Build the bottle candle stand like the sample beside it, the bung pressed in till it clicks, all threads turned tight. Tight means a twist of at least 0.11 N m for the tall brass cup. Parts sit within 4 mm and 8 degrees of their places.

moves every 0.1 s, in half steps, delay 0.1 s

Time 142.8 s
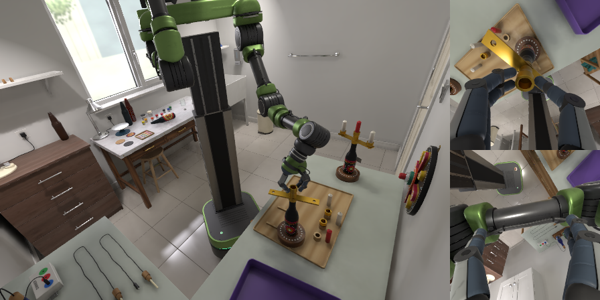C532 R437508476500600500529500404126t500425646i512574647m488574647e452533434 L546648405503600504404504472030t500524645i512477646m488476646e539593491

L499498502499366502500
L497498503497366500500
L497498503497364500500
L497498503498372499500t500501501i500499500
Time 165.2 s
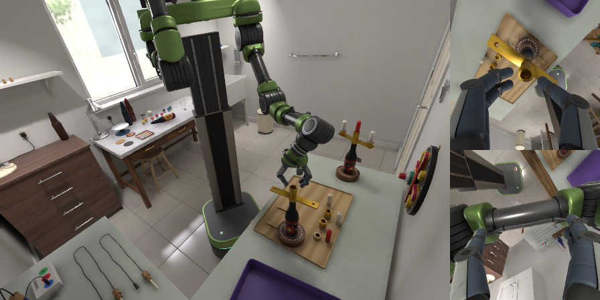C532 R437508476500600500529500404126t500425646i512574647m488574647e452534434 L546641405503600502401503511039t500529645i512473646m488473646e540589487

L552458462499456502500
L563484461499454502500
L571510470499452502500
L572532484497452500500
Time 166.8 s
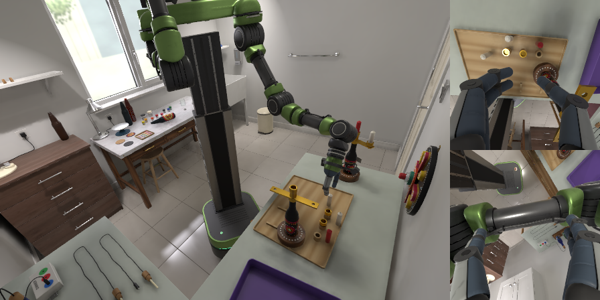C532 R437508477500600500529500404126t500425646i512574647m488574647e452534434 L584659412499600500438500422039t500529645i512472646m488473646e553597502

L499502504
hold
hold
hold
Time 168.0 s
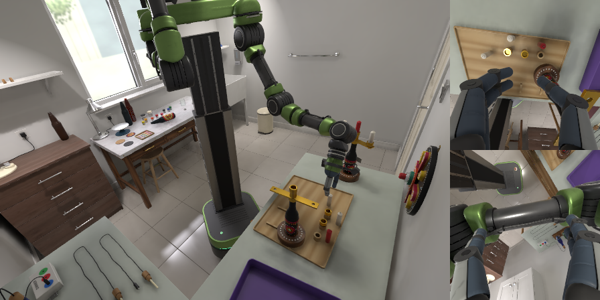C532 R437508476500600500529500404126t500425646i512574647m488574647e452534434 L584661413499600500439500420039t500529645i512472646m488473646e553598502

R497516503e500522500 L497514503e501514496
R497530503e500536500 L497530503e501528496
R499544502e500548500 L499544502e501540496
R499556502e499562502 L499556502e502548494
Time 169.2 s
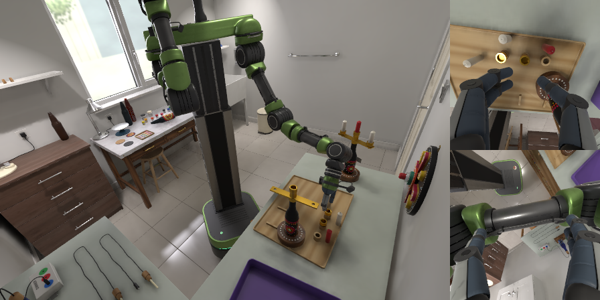C532 R437531476500600500529500404126t500425646i512574647m488574647e452556435 L584683413499600500439500420039t500529645i512472646m488473646e553618502

R497554503e500560500 L497554503e501552496
R497554503e499560502 L497554503e501552496
R497554503e500558500 L497552503e501552496
R497554503e500560500 L499552502e501552496
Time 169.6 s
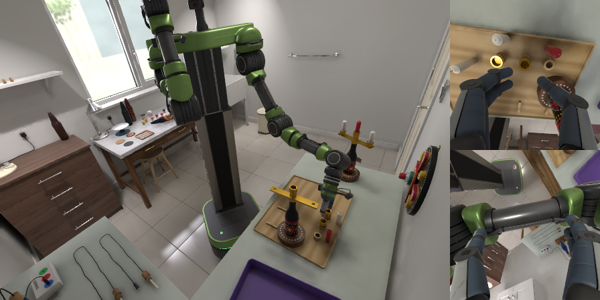C532 R437540476500600500529500404126t500425646i512574647m488574647e452565435 L584692413499600500439500420039t500529645i512472646m488473646e553628502

R497554503e500560500 L499554502e501552496
R499552502e500556500 L499550502e501552496
R499542502e498548499 L499542502e501552498
R499530502 L499528502e501540498
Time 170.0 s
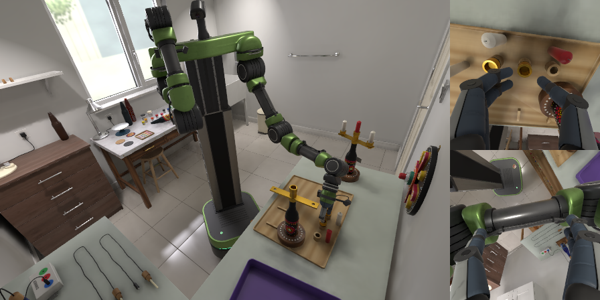C532 R437549476500600500529500404126t500425646i512574647m488574647e452575434 L584702413499600500439500420039t500529645i512472646m488473646e553637502

hold
hold
hold
L500502503
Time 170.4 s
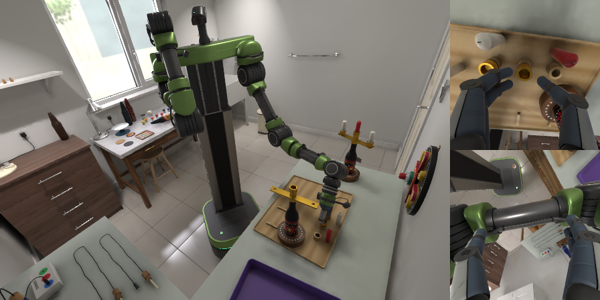C532 R437553476500600500529500404126t500425646i512574647m488574647e452578434 L584705413500600500439500421039t500529645i512472646m488473646e553643502

L500514503
L502528501
L500538500
L500536500498500499500
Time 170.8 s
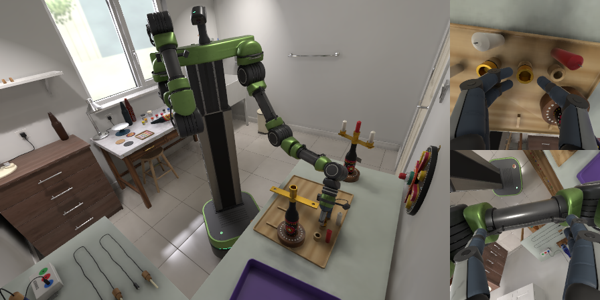C532 R437553476500600500529500404126t500425646i512574647m488574647e452578434 L585708413499600500439500420039t500529645i512472646m488473646e553642502

L499522502
hold
hold
hold
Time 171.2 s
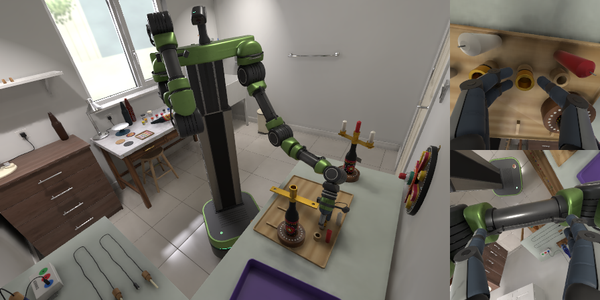C532 R437553476500600500529500404126t500425646i512574647m488574647e452578434 L585712413500600500439500420039t500529645i512472646m488473646e553642501

R497500503
L499500502
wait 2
Lt500492500i500507500m500508500
Lt500488500i500511500m500511500
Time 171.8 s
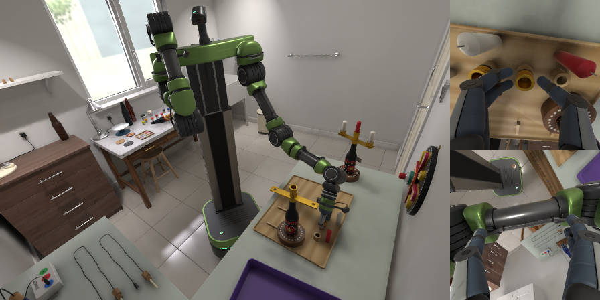C532 R437553476500600500529500404126t500425646i512574647m488574647e452578434 L585712413500600500439500420039t500529645i512472646m488473646e553642501

Lt500489500i500511500m500511500
Lt500498499i500501500m500501500
Lt500490495i500504498m500507497
Lt500481491i500511495m500515494
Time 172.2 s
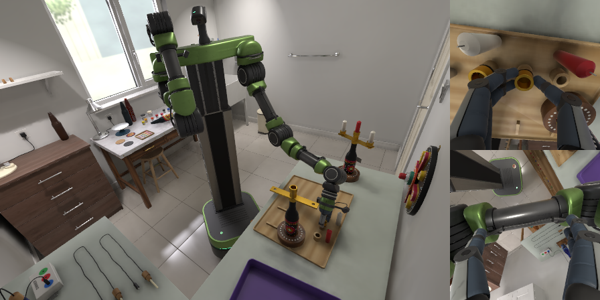C532 R437553476500600500529500404126t500425646i512574647m488574647e452578434 L585712413500600500439500420024t500521646i512481647m488479647e553642501

Lt500479490i500514494m500518493
Lt500481492i500514495m500519493
L500488503t500486495i500510497m500516494
L499470502
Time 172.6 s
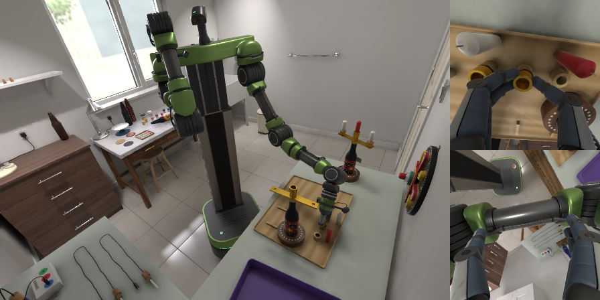C532 R437553476500600500529500404126t500425646i512574647m488574647e452579434 L585712412500600500439500420021t500518644i512482645m488479647e553642501

L496444502
L494418501500498500500t500486495
L482400500
L466388498t500485495
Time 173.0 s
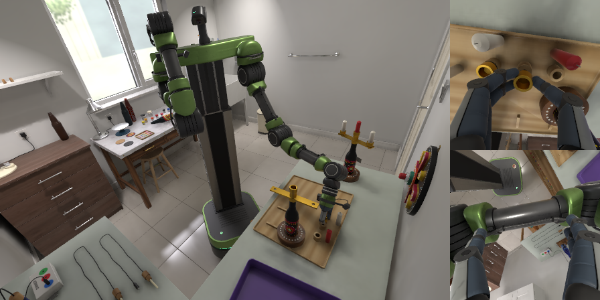C532 R437553476500600500529500404126t500425646i512574647m488574647e452578434 L585705412500600500440500420021t500519644i512482645m488479646e552643502

L448384504t500482493i500512496m500518493
L438386516500502500500t500480492i500514495m500520492
L435390535500500500500t500479491i500515495m500521492
L440392552500498500500
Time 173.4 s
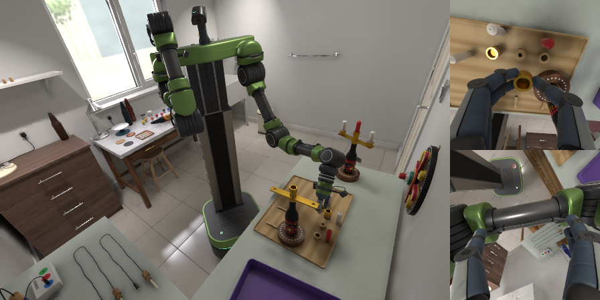C532 R437553476500600500529500404126t500425646i512574647m488574647e452579434 L578686413500600499440500420021t500519644i512482645m488479646e549645503

L443392560502494501500i500514495
L442394561502494501500
L434400555502494501500
L422404542
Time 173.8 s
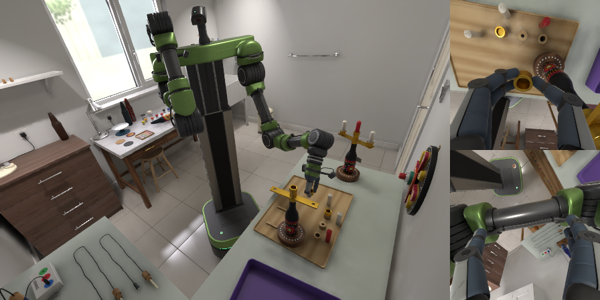C532 R437553476500600500529500404126t500425646i512574647m488574647e452579434 L568668421500600499442499419021t500519644i512482645m488479646e545649508

L407414525503500500500
L394424506503502500500
L387438490502504501500
L383448479500506500500
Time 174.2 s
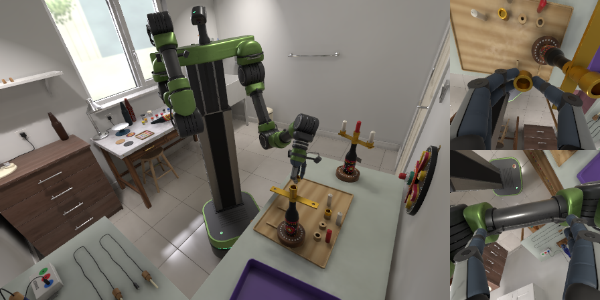C532 R437553476500600500529500404126t500425646i512574647m488574647e452579434 L553654427501600500442500418021t500519644i512482645m488479646e540649507

L389462474
L401474473500504500500
L422490478
L447502485
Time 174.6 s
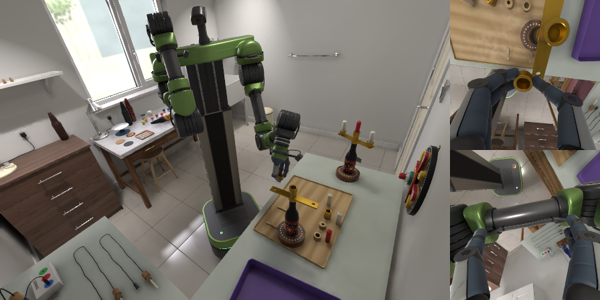C532 R437553476500600500529500404126t500425646i512574647m488574647e452579434 L535647422501600500440501420021t500519644i512482645m488479646e533647501

L471510492
hold
Lt500480492m500522491
hold
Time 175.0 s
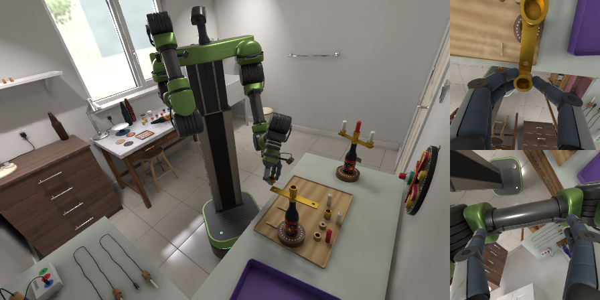C532 R437553476500600500529500404126t500425646i512574647m488574647e452579434 L528647420501600500440501420021t500519644i512482645m488479646e530647500

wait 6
L500498503
hold
hold
L503500500
L505500497503500500500
L508502494504500498500
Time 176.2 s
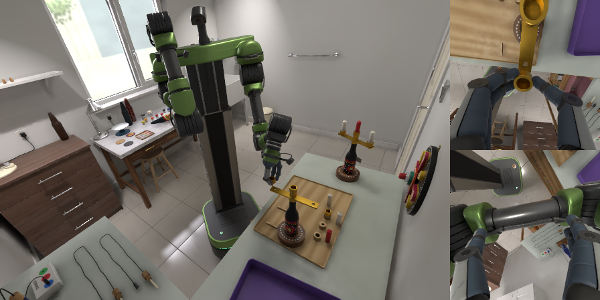C532 R437553476500600500529500404126t500425646i512574647m488574647e452579434 L528648420500600500440500420021t500519644i512482645m488480646e530647500

L509502495505500497500
L509502495505500497500
L508504494505500497500
L508506494505500497500
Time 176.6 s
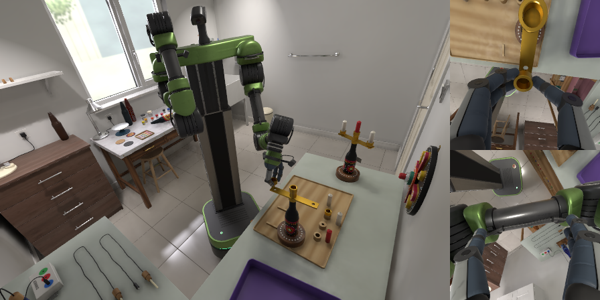C532 R437553476500600500529500404126t500425646i512574647m488574647e452579434 L529648418502600504440504420021t500519644i512482645m488480646e530646499

L507508495
L505508497
L503508500
L500510500
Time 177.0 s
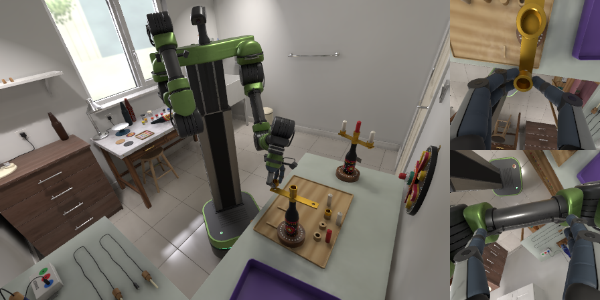C532 R437553476500600500529500404126t500425646i512574647m488574647e452579434 L530650417503600506440506420021t500519644i512482645m488480646e531645497

L500512503
L499512502
L500512503
L500512503
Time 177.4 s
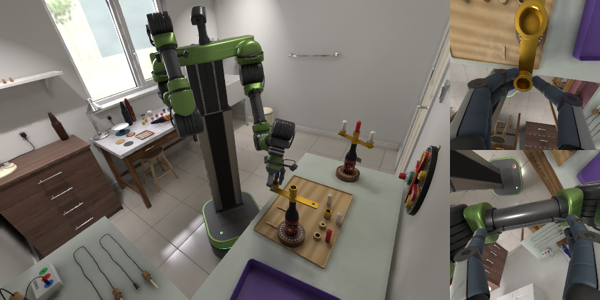C532 R437553476500600500529500404126t500425646i512574647m488574647e452579434 L531652417503600506440506420021t500519644i512482645m488480646e531645498

L500514503
L500514503
L500512503
Lt500481493m500523490
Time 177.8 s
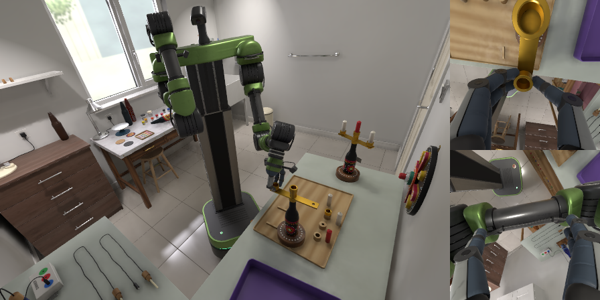C532 R437553476500600500529500404126t500425646i512574647m488574647e452579434 L531655417503600506440506420021t500519644i512483645m488480646e530646499

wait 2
L499498502t500484494i500511496m500518493
Lt500494498i500504499m500507498
L499496502t500501500i500499500m500499500
L500492503t500502500i500498500m500498500
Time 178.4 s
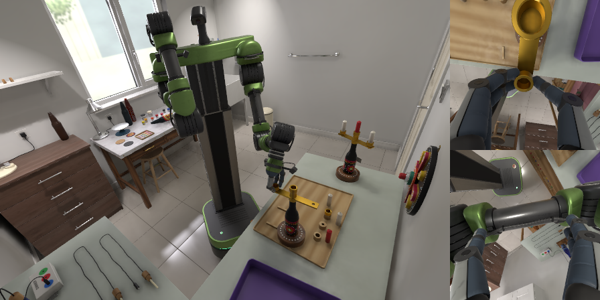C532 R437553476500600500529500404126t500425646i512574647m488574647e452579434 L531655417503600505440506420021t500520645i512483645m488480646e530646500

L500476503t500503500i500497500m500497500
L503460503t500503500i500496500m500496500
L518448507500502500500t500506500i500493500m500494500
L538448513i500493500m500496500
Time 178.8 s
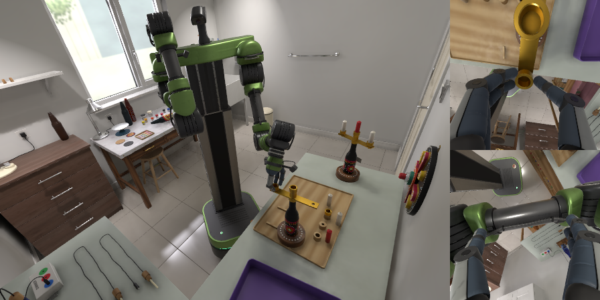C532 R437553476500600500529500404126t500425646i512574647m488574647e452579434 L531652417503600506440506420028t500523645i512479646m488476646e531645498

L571458524
L597472533499500502500i500497501
L620494536t500501501
L627514537499500502500
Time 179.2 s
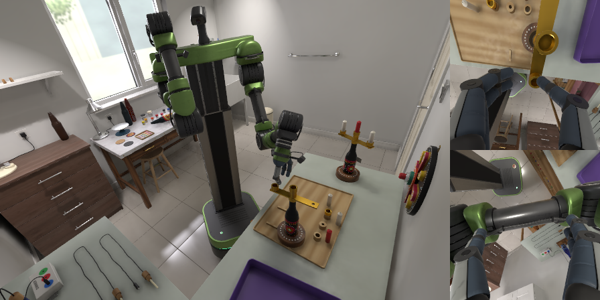C532 R437553476500600500529500404126t500425646i512574647m488574647e452579434 L540645420503600505439506421038t500528645i512473646m488472646e536643497

L625540530497502500500
L617562521497506500500
L600584510497510500500
L587602501497516500500
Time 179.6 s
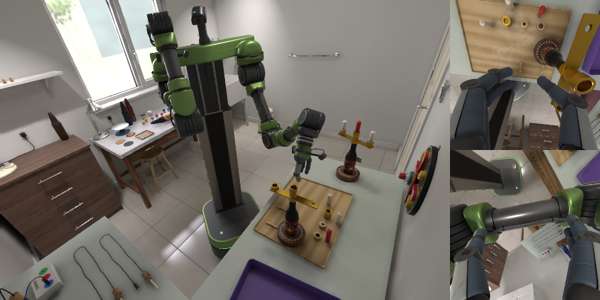C532 R437553476500600500529500404126t500425646i512574647m488574647e452579434 L561650425502600504438504421040t500529646i512472647m488472646e545645501

L573614493497520500500
L563620489497524500500
L559624488497526500500
L557624490497528500500
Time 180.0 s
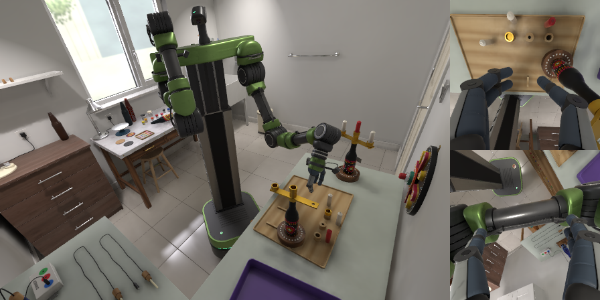C532 R437553476500600500529500404126t500425646i512574647m488574647e452579434 L575669424501600503430503428040t500529646i512472647m488472646e549646506

L567616500497526500500
L575608510497524500500
L576596521497522500500
L565584525499520502500
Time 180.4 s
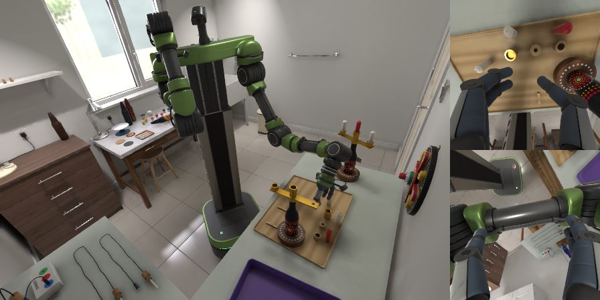C532 R437553476500600500529500404126t500425646i512574647m488574647e452579434 L586689423501600501420502440040t500529646i512472647m488472646e554645506

L543568520499518502500
L521552512497514500500
L506530505498510499500
L500512503
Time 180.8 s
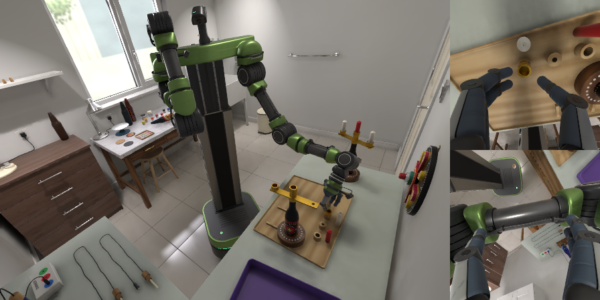C532 R437553476500600500529500404126t500425646i512574647m488574647e452579434 L595702426500600501414500449040t500529646i512472647m488472646e559642505

hold
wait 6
L496496502
hold
hold
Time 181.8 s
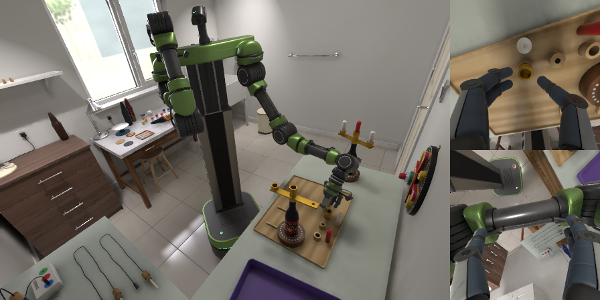C532 R437553476500600500529500404126t500425646i512574647m488574647e452579434 L596704426500600500413501451040t500529646i512472647m488472646e559641505

hold
L496516502499500502500
L494532501
L494544501
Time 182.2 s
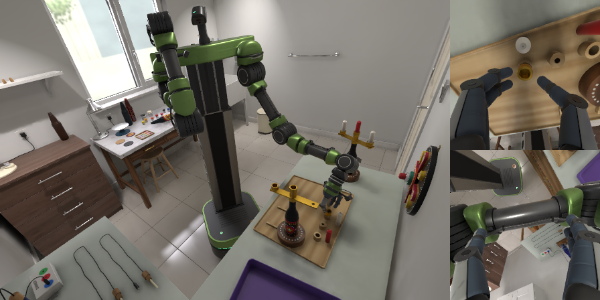C532 R437553476500600500529500404126t500425646i512574647m488574647e452579434 L595705426500600500413500451040t500529646i512472647m488472646e559642505

L497540500
L496526502
L497512503
hold
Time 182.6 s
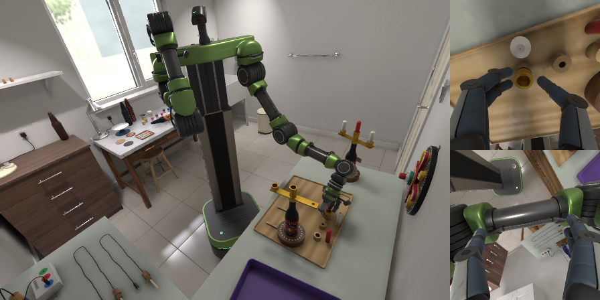C532 R437553476500600500529500404126t500425646i512574647m488574647e452579434 L595712426500600500413500451040t500529646i512472647m488472646e560641504

hold
hold
Lt500491500i500509500m500508500
Lt500487500i500512500m500511500
Lt500492500i500511500m500511501
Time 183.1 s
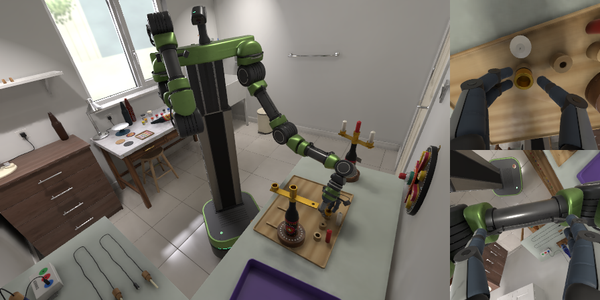C532 R437553476500600500529500404126t500425646i512574647m488574647e452579434 L595712426500600500413500451039t500529646i512472647m488473646e560641504

Lt500493498i500505499m500504499
Lt500485493i500510495m500509496
Lt500478489i500516493m500515493
L499488502i500517493
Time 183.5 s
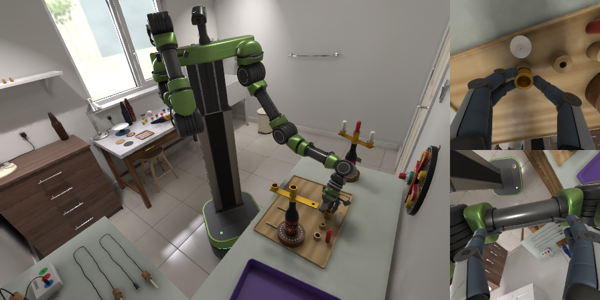C532 R437553476500600500529500404126t500425646i512574647m488574647e452579434 L595712426500600500413500451023t500520646i512480647m488480647e560641504

L499470502t500480491i500519493m500517493
L496444499500494500500m500518493
L491418498500486500500
L482398490500478500500
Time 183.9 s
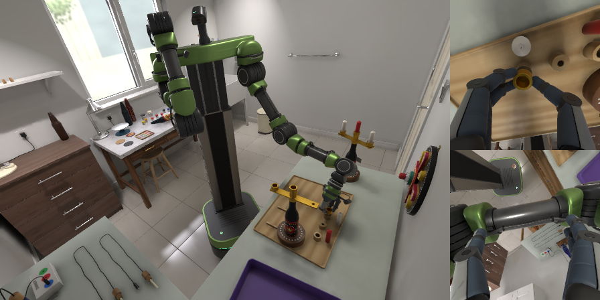C532 R437553476500600500529500404126t500425646i512574647m488574647e452579434 L595708426500600500413500450020t500517644i512480646m488480646e559642505

L470386483500476500500
L461380478500476500500
L458376476500478500500
L459374474500482500500
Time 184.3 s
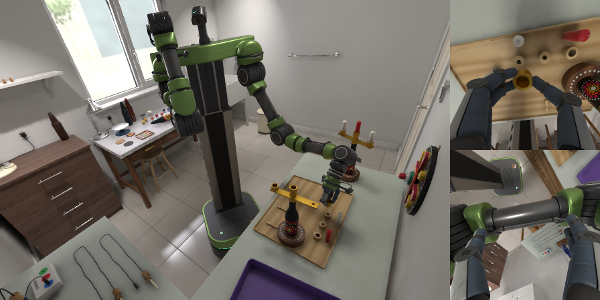C532 R437553476500600500529500404126t500425646i512574647m488574647e452579434 L591691424500600500420500440020t500517644i512480646m488480646e556644506

L461372476500486500500
L457376470500490500500
L452382464
L442390450500502500500
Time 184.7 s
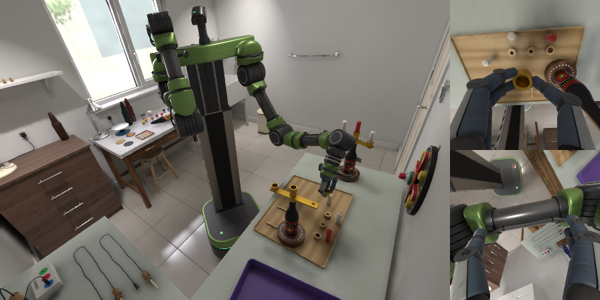C532 R437553476500600500529500404126t500425646i512574647m488574647e452579434 L585672420500600500426500433020t500517644i512480646m488480646e555642502

L433402443500508500500
L425416434500512500500
L420430427500516500500
L422446428502518501500
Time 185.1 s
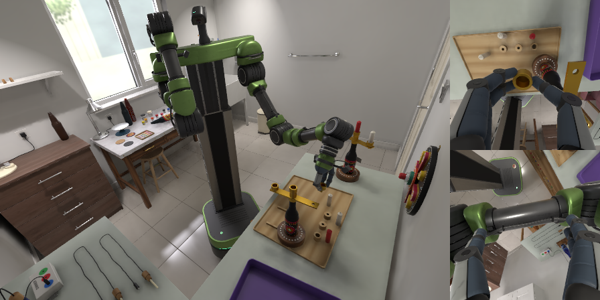C532 R437553476500600500529500404126t500425646i512574647m488574647e452579434 L574653410500600500425500434020t500517644i512480646m488480646e553634492

L429462435500520500500
L444484452499516502500t500481492i500520492
L463502470499512502500
L479510485
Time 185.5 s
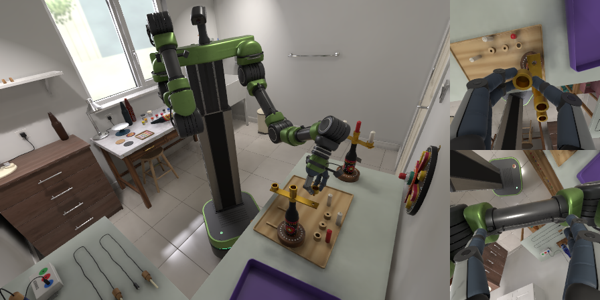C532 R437553476500600500529500404126t500425646i512574647m488574647e452578434 L562646398500600500418500443020t500518644i512480646m488480646e550626482

hold
hold
L499500502
hold
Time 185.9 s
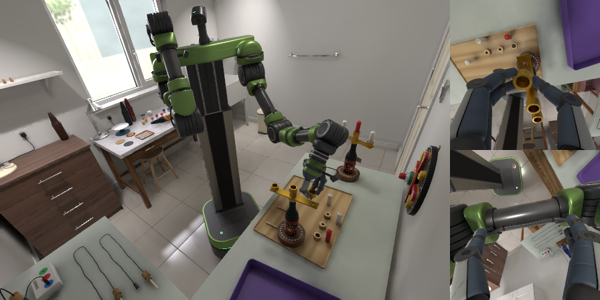C532 R437553476500600500529500404126t500425646i512574647m488574647e452578434 L560647396499600500417500445020t500518644i512480646m488480646e548625481

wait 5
L500496503
Lt500482492m500519492
hold
L500498503
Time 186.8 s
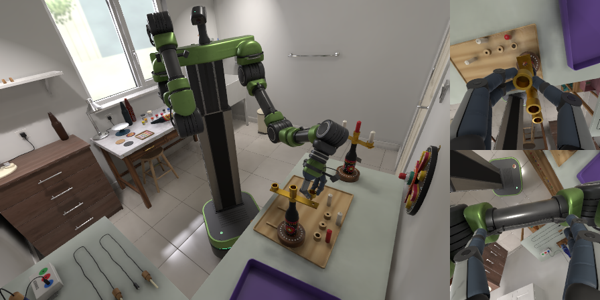C532 R437553476500600500529500404126t500425646i512574647m488574647e452578434 L560648396499600500417499445020t500518644i512480646m488480646e549625481

hold
hold
L499498502500500497500
L500500497501500496500
L501502493502500494500
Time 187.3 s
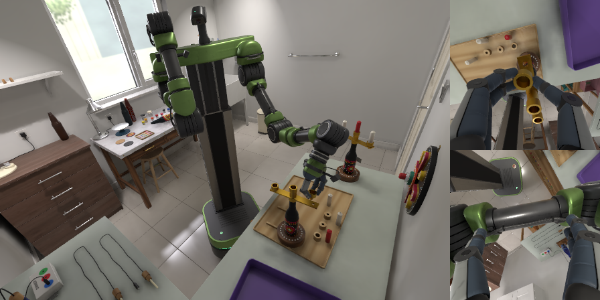C532 R437553476500600500529500404126t500425646i512574647m488574647e452578434 L560648396500600500417500445020t500518644i512480646m488481646e549625481

L503502490504500493500
L503504490502500491500
L502506491
L502506494501500496500
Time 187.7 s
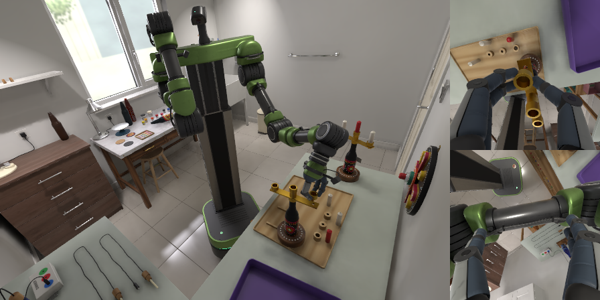C532 R437553476500600500529500404126t500425646i512574647m488574647e452578434 L561648394504600502417504445020t500518644i512480646m488481646e548623480

L503506497
L500506500500500497500
L499508502
L497512503
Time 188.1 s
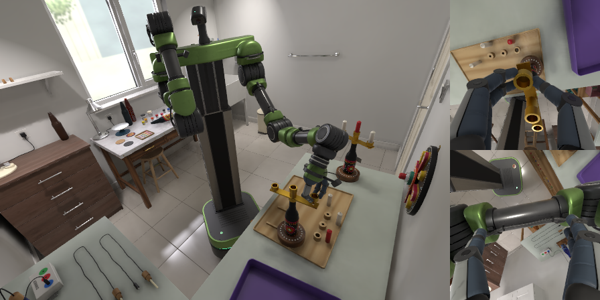C532 R437553476500600500529500404126t500425646i512574647m488574647e452578434 L561650393505600502417506445020t500518644i512480646m488481646e548622479

L500512503
L500514503
L500512503
L499514502
